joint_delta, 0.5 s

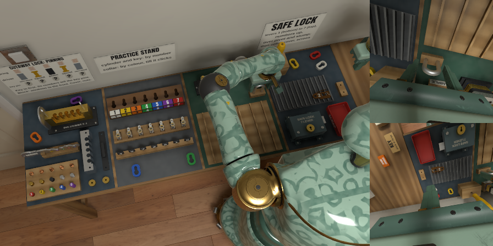R joints 110 58 -89 118 141 -120 102, 420 -261 248, 1 -1 -100, 1 100 -1, 0. L joints 100 10 -114 82 118 -79 92, 499 28 56, 1 -1 -100, 0 100 -1, 61. Torso joints 322. Base. Camera -41 447 1258, 35 -7 -93, -21 -98 0

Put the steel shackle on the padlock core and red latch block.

L505502501505505496502470
